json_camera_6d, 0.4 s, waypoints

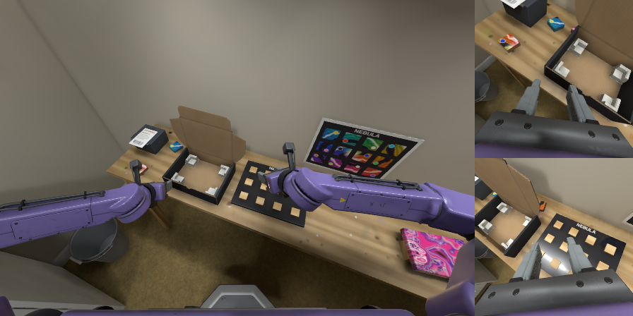R 104 52 599, -24 -7 97, 94 -26 21, 48. L -271 97 654, -4 -5 100, 100 -5 4, 49. Base. Head 0 50. Camera 680, 0 -64 -77
{"right": {"position": [0.104, 0.052, 0.599], "rotation": [-0.235, -0.964, -0.128, 0.943, -0.258, 0.210], "gripper": 0.048}, "left": {"position": [-0.271, 0.097, 0.654], "rotation": [-0.047, -0.997, -0.054, 0.998, -0.049, 0.039], "gripper": 0.049}, "base": [0.000, 0.000, 0.000], "head": [-0.002, 0.873]}

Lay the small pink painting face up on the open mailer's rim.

{"right": {"position": [0.106, 0.052, 0.599], "rotation": [-0.235, -0.964, -0.128, 0.943, -0.258, 0.210], "gripper": 0.048}, "left": {"position": [-0.271, 0.097, 0.654], "rotation": [-0.047, -0.997, -0.054, 0.998, -0.049, 0.040], "gripper": 0.049}, "base": [0.000, 0.000, -0.100], "head": [-0.002, 0.873]}
